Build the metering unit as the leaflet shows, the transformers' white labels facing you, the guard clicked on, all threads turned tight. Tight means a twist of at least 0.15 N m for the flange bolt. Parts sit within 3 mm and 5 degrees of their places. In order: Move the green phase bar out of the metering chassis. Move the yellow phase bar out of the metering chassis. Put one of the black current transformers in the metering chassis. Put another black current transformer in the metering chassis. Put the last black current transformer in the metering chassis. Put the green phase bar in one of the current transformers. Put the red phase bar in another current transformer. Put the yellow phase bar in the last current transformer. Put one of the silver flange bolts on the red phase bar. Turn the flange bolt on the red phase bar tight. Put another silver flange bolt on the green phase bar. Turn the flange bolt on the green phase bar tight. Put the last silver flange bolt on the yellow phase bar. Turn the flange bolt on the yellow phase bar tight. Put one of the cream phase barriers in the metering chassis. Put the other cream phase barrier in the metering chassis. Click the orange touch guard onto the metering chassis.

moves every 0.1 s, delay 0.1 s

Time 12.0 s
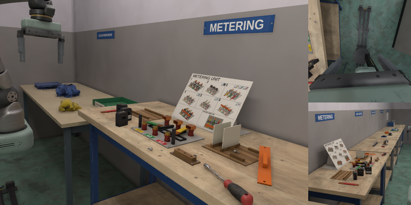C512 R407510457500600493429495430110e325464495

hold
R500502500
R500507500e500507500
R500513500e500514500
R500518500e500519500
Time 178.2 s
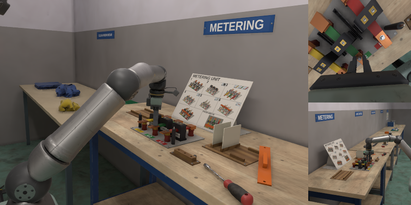C512 R505579521500600500514500401017e479523434

R501500500500452500500
R500500500500462500500
R500500500500478500500
hold
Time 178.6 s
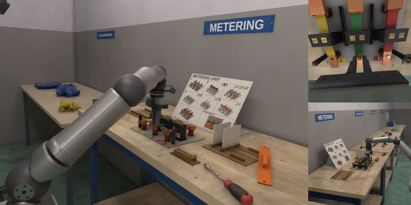C512 R505579520500600500565500424017e482527433

R500500500
hold
R500500500500500500483
hold
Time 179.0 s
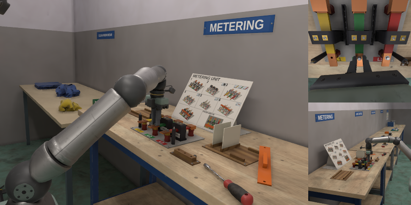C512 R505579520500600500565500424014e482527433

hold
hold
R500500499500503500500
R500500499500516500500
R500500499500531500500e495495501
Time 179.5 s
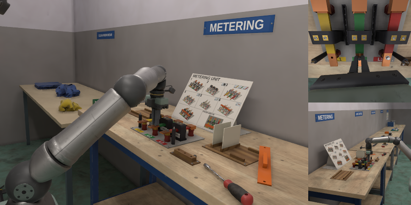C512 R505579521500600500561500421009e482526433

R500500499500544500500
R500500499500552500500
R500500499499555500500
R500500499499556500500e488491505
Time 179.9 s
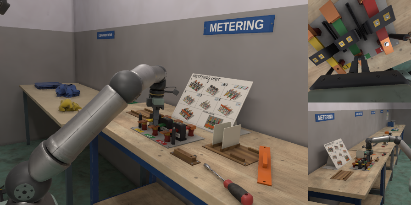C512 R505579521500600501508501400009e478523434

R500500499499556500500
R500500499499556500500
R500500499499556500500
R500500499500556500500
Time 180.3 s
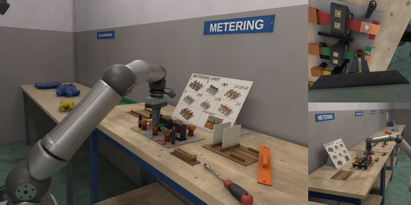C512 R505579521500600500431500428009e473519436

R500500499499556500500e490494505
R500500499499556500500
R500500499500556500500
R500500499500556500500
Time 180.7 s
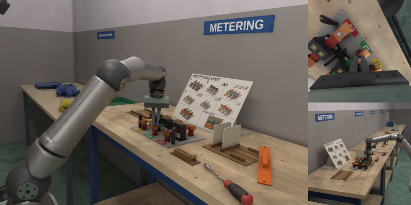C512 R505579521500600500401500515009e466515439

R500500499500556500500
R500500499500557500500
R500500499500556501500e492498505
R500500499500556501500
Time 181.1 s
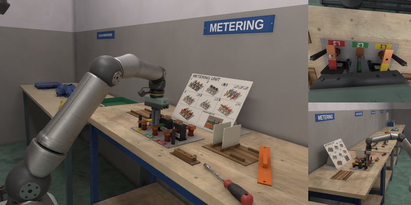C512 R505579521500600500438500578009e462513441

R500500499499556500500
R500500499499556500500
R500500499500556500500
R500500499500556500500
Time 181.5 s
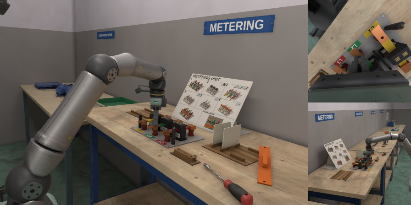C512 R505579521500600500528500596009e457512444

R500500500500556500500e494499504
R500500500500554500500
R500500500500547500500
R500500500500538500500
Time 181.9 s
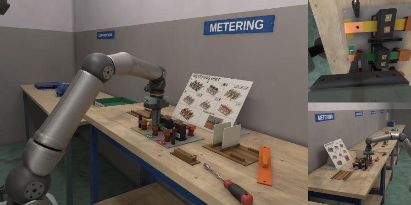C512 R505579521500600500585500552009e455512446

R500500500500522500500
R500500500500507500510
R500500500500501500508
R500500500500497500500
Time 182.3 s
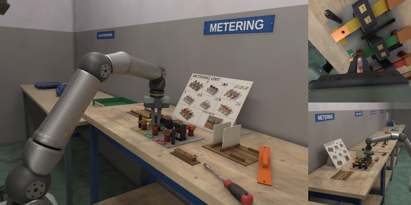C512 R505579521500600500598500518018e453511447

R500500500500484500500
R500500500500469500500
R500500500500456500500
R500500500500449500500
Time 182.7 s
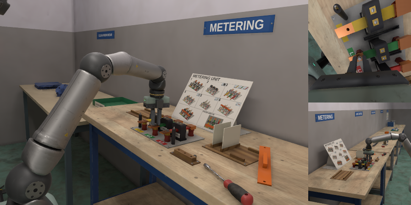C512 R505579521500600500591500542017e454511446

R500500500500446500500e510502493
R500500500500444500500
R500500499500444500500
R499500500500445500500
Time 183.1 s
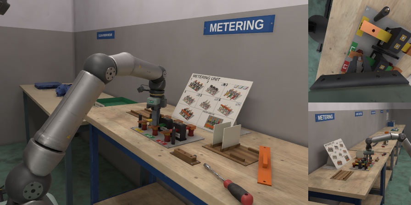C512 R505579520500600500522500598017e459512443

R500500500500445500500
R500500500500445500500
R500500500500445500500e513505494
R500501500500445500500
